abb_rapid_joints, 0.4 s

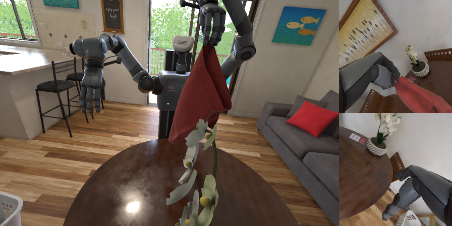R joints 35 147 -39 108 -34 50 167, 454 -403 1066, 0 0 -100, 100 0 0, 96, tips 17 -13 122, 29 106 124, 6 107 125, -18 107 121. L joints 138 48 -72 66 -92 95 -131, 502 -23 1321, 28 -1 -96, -96 0 -28, 0, tips 16 -47 120, 24 -57 125, 6 -56 124, -13 -51 121. Torso joints 493. Camera 1040 -213 1327, -88 15 -45, 12 99 9
T_ROB_R: MoveAbsJ [34.7,146.6,-39.0,107.9,-34.1,49.5,166.9], vmax, fine, tool0;
T_ROB_R: g_MoveTo 96.0;
T_ROB_R: Set_thumb [16.8,-12.7,121.9];
T_ROB_R: Set_index [29.1,105.9,123.5];
T_ROB_R: Set_middle [5.6,107.0,124.6];
T_ROB_R: Set_ring [-18.0,106.8,121.1];
T_ROB_L: MoveAbsJ [138.0,48.2,-71.9,66.4,-92.4,95.2,-130.8], vmax, fine, tool0;
T_ROB_L: g_MoveTo 0.0;
T_ROB_L: Set_thumb [15.9,-46.9,120.2];
T_ROB_L: Set_index [24.4,-56.6,124.7];
T_ROB_L: Set_middle [5.6,-55.5,123.7];
T_ROB_L: Set_ring [-12.9,-50.8,121.1];
Set_torso [493.0];

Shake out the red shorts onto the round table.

T_ROB_L: MoveAbsJ [137.2,54.2,-70.6,79.0,-96.8,88.5,-122.3], vmax, fine, tool0;
T_ROB_L: Set_thumb [20.5,-68.9,108.4];
T_ROB_L: Set_index [22.4,-37.1,115.7];
T_ROB_L: Set_middle [5.6,-47.4,119.7];
T_ROB_L: Set_ring [-13.0,-51.0,121.2];
